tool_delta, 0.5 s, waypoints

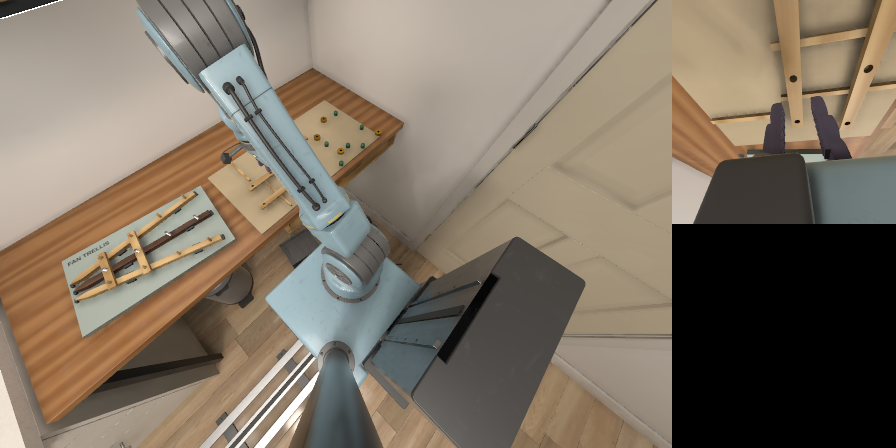R -251 592 517, 0 100 0, 77 0 -64, 27. Base. Camera 1546, 0 90 44, 100 0 0

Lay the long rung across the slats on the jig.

R512502515500500509500 B500500500
